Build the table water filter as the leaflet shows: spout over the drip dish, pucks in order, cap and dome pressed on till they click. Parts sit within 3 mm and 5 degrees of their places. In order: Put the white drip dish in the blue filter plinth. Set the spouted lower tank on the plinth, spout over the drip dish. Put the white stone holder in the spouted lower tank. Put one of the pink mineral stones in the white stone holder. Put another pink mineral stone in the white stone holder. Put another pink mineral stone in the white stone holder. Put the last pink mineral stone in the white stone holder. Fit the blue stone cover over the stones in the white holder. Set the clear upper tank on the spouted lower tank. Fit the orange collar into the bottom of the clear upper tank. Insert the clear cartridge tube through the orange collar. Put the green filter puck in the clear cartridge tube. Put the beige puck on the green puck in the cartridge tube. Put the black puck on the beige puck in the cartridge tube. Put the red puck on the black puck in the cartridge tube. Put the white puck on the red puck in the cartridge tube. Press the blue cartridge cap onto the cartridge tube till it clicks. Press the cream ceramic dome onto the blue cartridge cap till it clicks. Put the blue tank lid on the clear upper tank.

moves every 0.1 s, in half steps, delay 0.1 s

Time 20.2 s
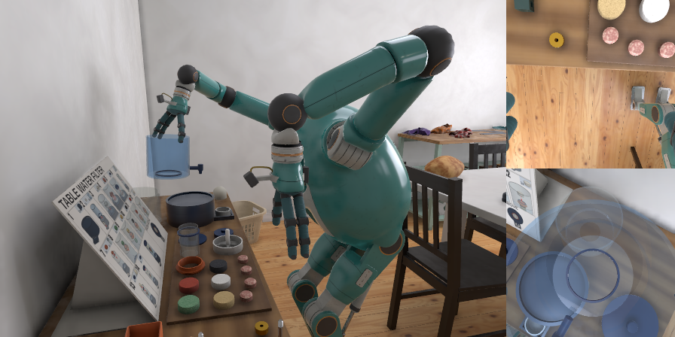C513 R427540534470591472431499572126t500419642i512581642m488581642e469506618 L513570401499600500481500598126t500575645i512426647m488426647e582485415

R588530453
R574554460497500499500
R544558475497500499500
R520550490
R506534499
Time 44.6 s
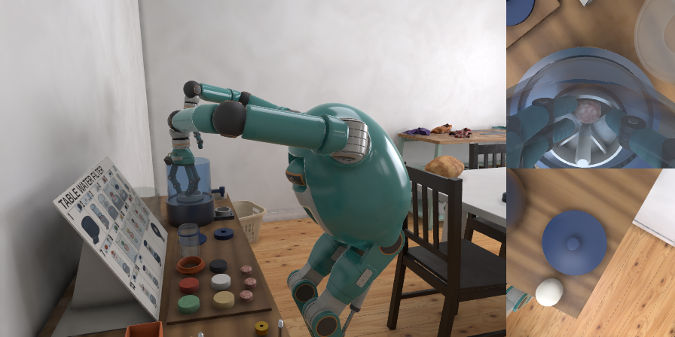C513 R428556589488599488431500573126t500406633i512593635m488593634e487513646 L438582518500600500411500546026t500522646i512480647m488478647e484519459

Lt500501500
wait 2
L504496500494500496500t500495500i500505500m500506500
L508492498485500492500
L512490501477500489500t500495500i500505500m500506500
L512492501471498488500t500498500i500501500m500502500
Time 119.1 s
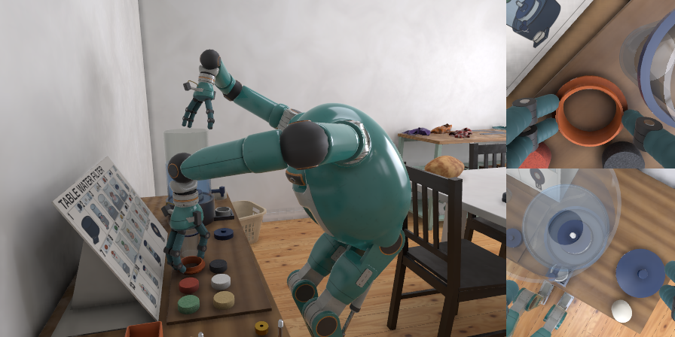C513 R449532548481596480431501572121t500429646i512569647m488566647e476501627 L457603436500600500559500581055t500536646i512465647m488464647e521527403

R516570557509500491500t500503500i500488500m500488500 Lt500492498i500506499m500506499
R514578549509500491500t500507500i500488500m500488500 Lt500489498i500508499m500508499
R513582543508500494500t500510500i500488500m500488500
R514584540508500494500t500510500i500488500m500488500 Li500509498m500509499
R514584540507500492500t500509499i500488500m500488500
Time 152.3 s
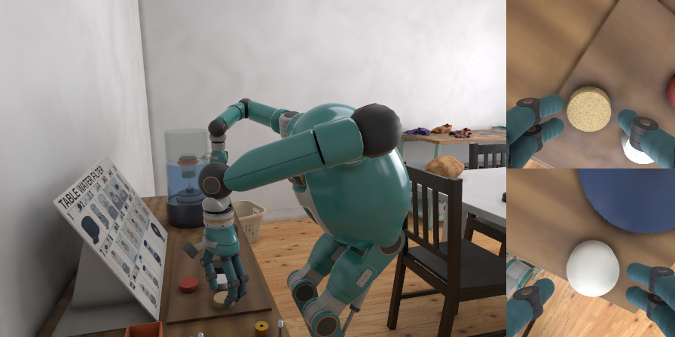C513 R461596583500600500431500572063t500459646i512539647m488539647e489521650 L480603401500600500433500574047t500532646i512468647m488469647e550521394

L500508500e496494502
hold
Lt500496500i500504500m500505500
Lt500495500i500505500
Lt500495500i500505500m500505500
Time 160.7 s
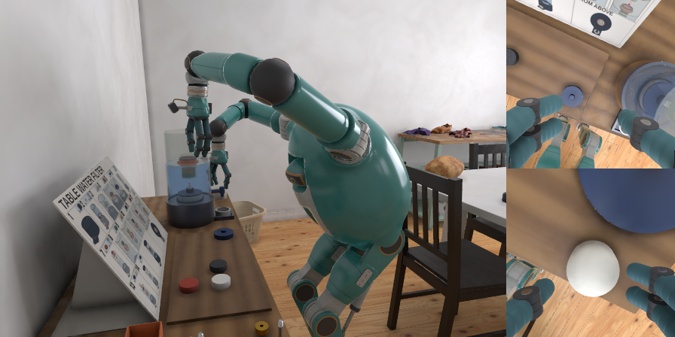C513 R461596583500600500431500572063t500459646i512539647m488539647e489521650 L458546479492600500444495583048t500533646i512468647m488467647e510499422

L527584430500478496500
L525584431500478496500
L525586431500478496500
L527586430501478497500e547530456
L527584430501478497500e547528460
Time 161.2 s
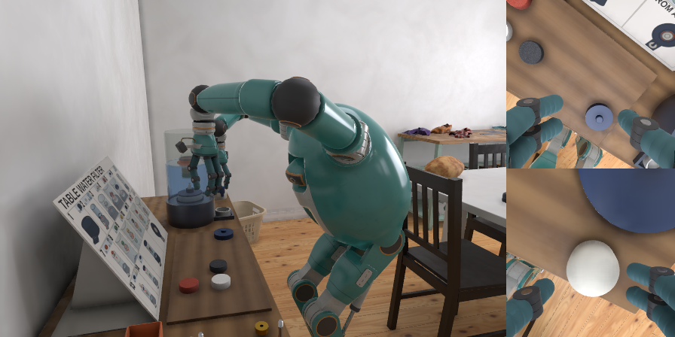C513 R461596583500600500431500572063t500459646i512539647m488539647e489521650 L465569460495600499428497569048t500533646i512468647m488467647e521509408

L527584430500478496500e544526467
L525586431500478496500
L525586431501478497500
L525582431501478497500
L524570441501482497500
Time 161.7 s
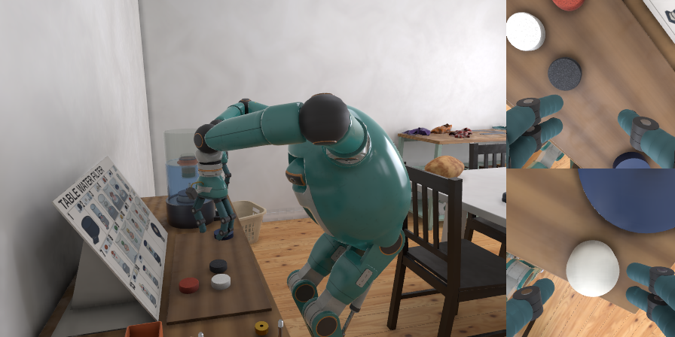C513 R461596583500600500431500572063t500459646i512539647m488539647e489521650 L472591441499600499415499553048t500533646i512468647m488467647e532517400

L517552455501486497500
L509528478
hold
hold
hold
L500500500
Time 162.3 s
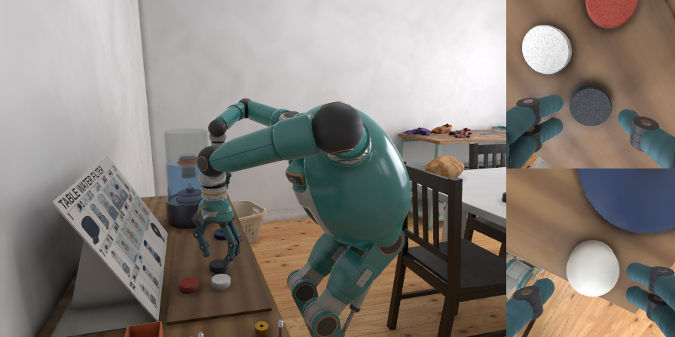C513 R461596583500600500431500572063t500459646i512539647m488539647e489521650 L474599435500600500412500547048t500533646i512468647m488467647e535519398

Lt500498500i500501500m500501500
L498502501t500499500
L497508499
L497524499m500501500
L500536500
L500526500
hold
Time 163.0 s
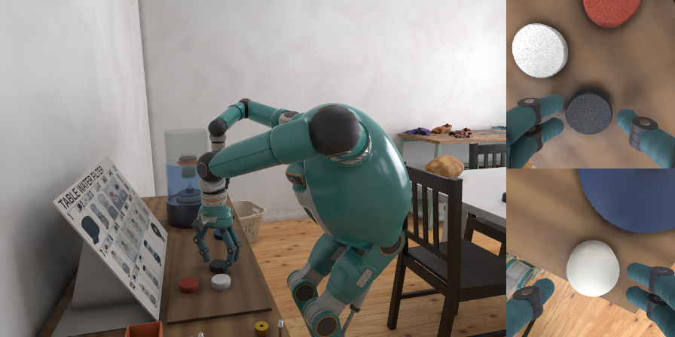C513 R461596583500600500431500572063t500459646i512539647m488539647e489521650 L474604435500600500412500547046t500532646i512469647m488469647e534521398

L500500500
Lt500495500i500504500m500505500
Li500505500m500506500
Lt500494500i500505500m500506500
Lt500496500i500505500m500505500
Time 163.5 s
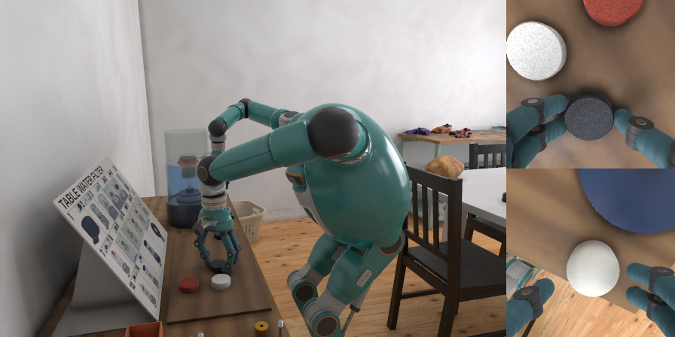C513 R461596583500600500431500572063t500459646i512539647m488539647e489521650 L474604435500600500412500547037t500528646i512473647m488473647e534521398

Lt500496499i500502499m500503499
Lt500493498i500503499m500505498
Lt500491497i500505499m500507498
Li500505499
Lt500491497i500507498m500509498
hold
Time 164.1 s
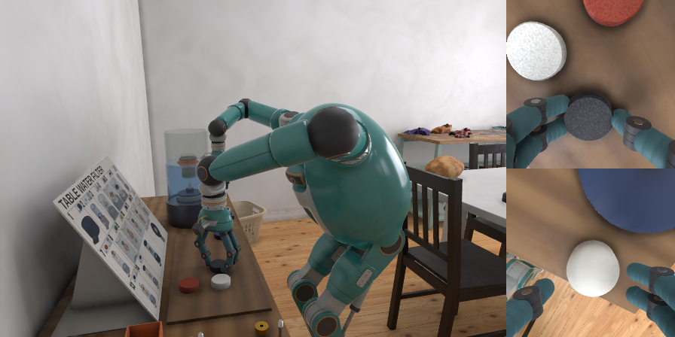C513 R461596583500600500431500572063t500459646i512539647m488539647e489521650 L474604435500600500412500547035t500526645i512474647m488473647e534521398

hold
L496476509499502503500
L492452520499506503500
L487430536499512503500e489474510
L482418552499516503500e479470515
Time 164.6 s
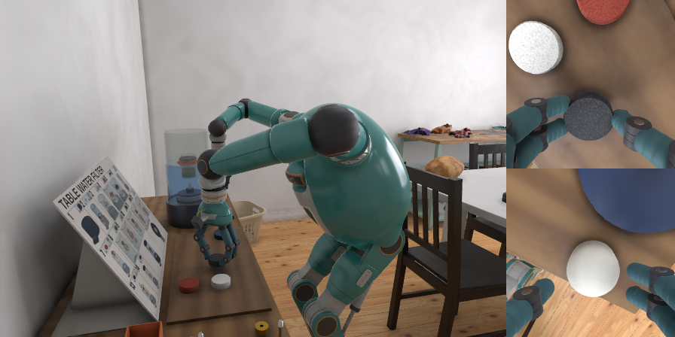C513 R461596583500600500431500572063t500459646i512539647m488539647e489521650 L473598438499600499413499550035t500526645i512475646m488474647e533518399

L477414561499518503500e470470520
L477418561499518503500e465470524
L476416562497520504500e463468528
L476416564497520504500
L477416566500520504500
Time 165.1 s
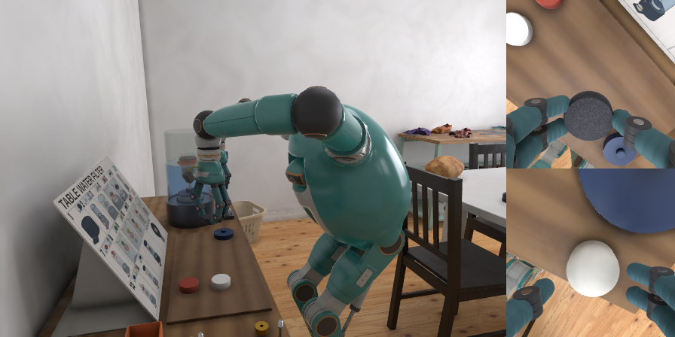C513 R461596583500600500431500572063t500459646i512539647m488539647e489521650 L467575454495600498424497564035t500526645i512475646m488474647e524510406

L476418564500520504500
L476418564500520504500
L475418565500520504500
L476418564500520504500
L476418564500520504500e467462550
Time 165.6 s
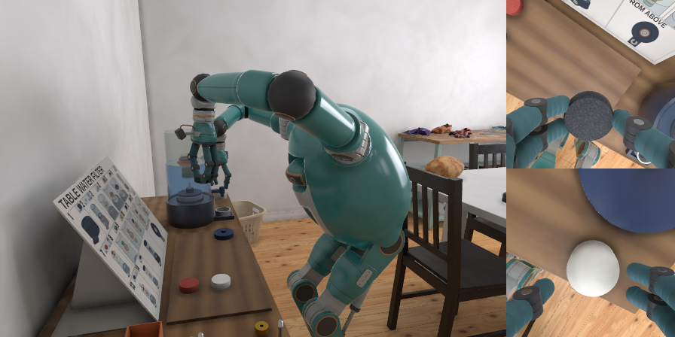C513 R461596583500600500431500572063t500459646i512539647m488539647e489521650 L461552471490600499437495578035t500526645i512475646m488474647e514502417

L476418564500520504500e469460554
L476418564500520504500e471462558
L476420566500522504500
L475426569500522504500
L471432575500522504500
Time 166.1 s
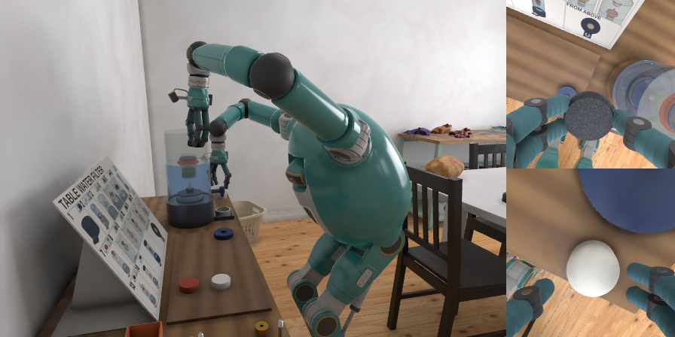C513 R461596583500600500431500572063t500459646i512539647m488539647e489521650 L455530489487599501454493589035t500526645i512475646m488474647e505492433

L468442582500522504500
L465458590502522504500
L466480592501520502500
L466516587499518498500t500490498m500509498
L469550576496516493500
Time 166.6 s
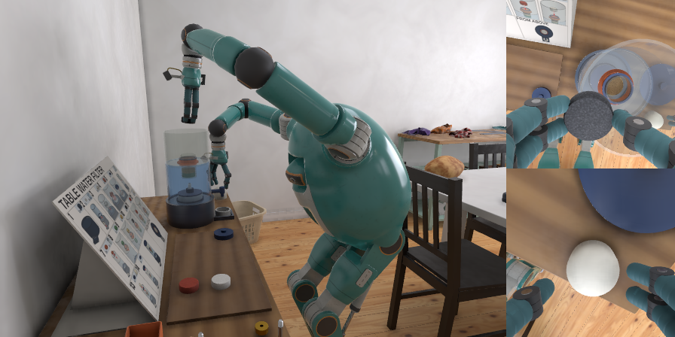C513 R461596583500600500431500572063t500459646i512539647m488539647e488521650 L446520512486599504472492596035t500526645i512475646m488474647e496490457

L478580554496510488500e469530554
L486592534494506485500t500490497
L492586515495504487500
L496570506496502488500
L500538500
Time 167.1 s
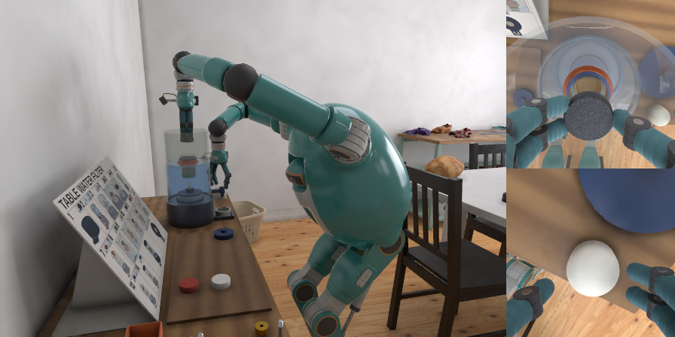C513 R461596583500600500431500572063t500459646i512539647m488539647e489521650 L442540523498600501479499598035t500526645i512475646m488474647e489499467

hold
hold
L500500500
hold
L500502500
L499506498
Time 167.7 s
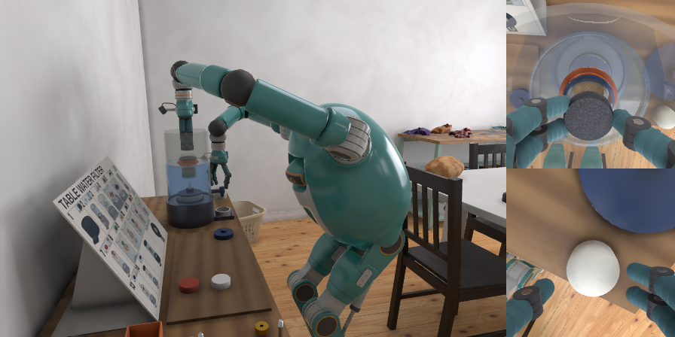C513 R461596583500600500431500572063t500459646i512539647m488539647e489521650 L442544523500600500479500598035t500526645i512474646m488474647e489500467

L499514498
L499520498
L500516500
L500512500t500492498i500505499m500507498
Lt500497500i500502500m500502500
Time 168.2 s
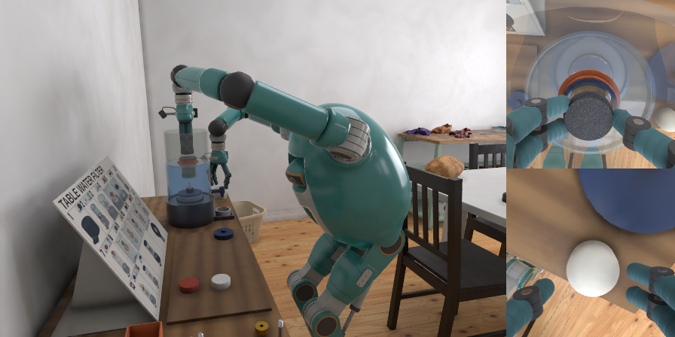C513 R461596583500600500431500572063t500459646i512539647m488539647e489521650 L442547523500600500480500598035t500526645i512474646m488474647e488502465

Lt500501500i500499500m500499500
Lt500502500i500498500m500498500
Lt500503500i500497500m500497500
Lt500504500i500496500m500496500
Lt500504500
